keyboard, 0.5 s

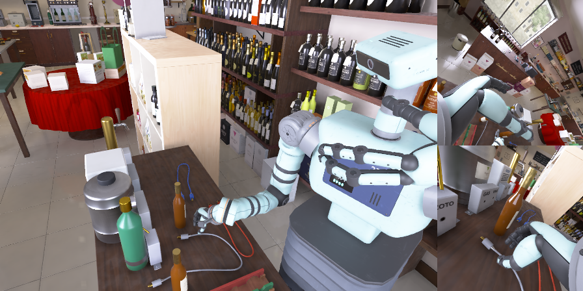R -61 750 690, -32 95 -6, -36 -6 93, 26, tips 13 20 104, 17 58 105, 4 59 105. L 157 125 259, -49 4 87, 78 -42 46, 81, tips 13 10 103, 18 -89 104, 3 -89 105. Base. Camera 822, 1 50 86, 100 -2 0

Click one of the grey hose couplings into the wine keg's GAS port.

R> a16 f23 w17 e15 j2 L> w1
